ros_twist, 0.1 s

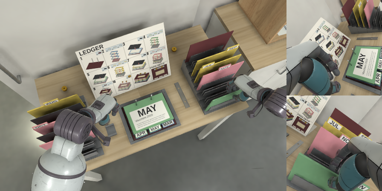R 767 -397 155, 12 0 -99, 99 0 12, 14, tips 22 41 153, 33 74 154, 9 75 154. L 833 160 257, 0 0 -100, -73 68 0, 13, tips 21 -41 153, 33 -75 154, 9 -75 155. Base. Camera 539 124 1114, 35 -13 -93, -36 -93 -1

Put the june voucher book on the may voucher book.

right_twist: {linear: {x: -0.001, y: -0.003, z: -0.006}, angular: {x: 0.00, y: 0.00, z: 0.00}}
right_gripper: {position: 0.013}
right_thumb: {thumb_x: 0.000, thumb_y: 0.000, thumb_z: 0.000}
right_index: {index_x: 0.000, index_y: 0.000, index_z: 0.000}
right_middle: {middle_x: 0.000, middle_y: 0.000, middle_z: 0.000}
left_twist: {linear: {x: 0.000, y: 0.000, z: 0.000}, angular: {x: 0.00, y: 0.00, z: 0.00}}
left_gripper: {position: 0.014}
left_thumb: {thumb_x: 0.000, thumb_y: 0.000, thumb_z: 0.000}
left_index: {index_x: 0.000, index_y: 0.000, index_z: 0.000}
left_middle: {middle_x: 0.000, middle_y: 0.000, middle_z: 0.000}
cmd_vel: {linear: {x: 0.000, y: 0.000}, angular: {z: 0.00}}
